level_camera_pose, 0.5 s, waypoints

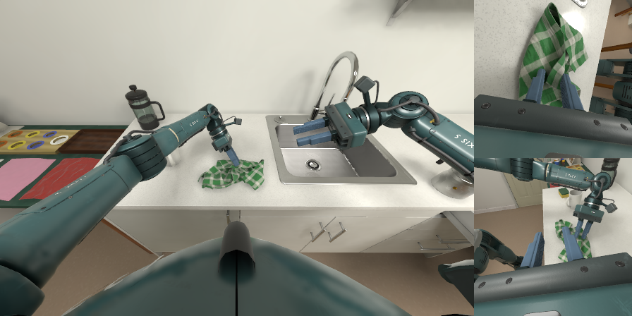R 160 248 321, -93 36 4, 1 -11 99, 32. L -4 465 436, 49 79 -37, -1 -42 -91, 27. Base. Head 0 46. Camera 1422, 0 72 70, 100 0 0
R540562330407536504501489599032 L499616359549579463499458409027 B500500500 E500500

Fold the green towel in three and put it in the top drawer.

L499616359549579463499458409008
